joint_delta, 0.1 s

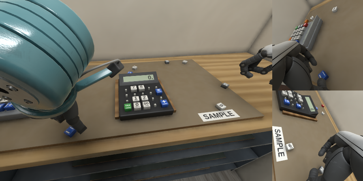R joints 138 78 -86 103 115 -83 -17, 515 -350 964, 0 0 -100, 67 74 0, 21, tips 16 22 106, 17 72 108, 6 44 74. L joints 157 26 -102 133 113 -105 156, 412 158 913, 0 -1 -100, -50 -86 1, 21, tips 16 -21 107, 17 -72 108, 7 -44 74. Torso joints 86. Base. Head 0 40. Camera 264 0 1142, 76 0 -64, 0 -100 0

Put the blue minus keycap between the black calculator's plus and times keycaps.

R500500500500500500500501t500500500i500500500m499500500 L490504470520504503559501t500500500i500500501m500500500 E500500
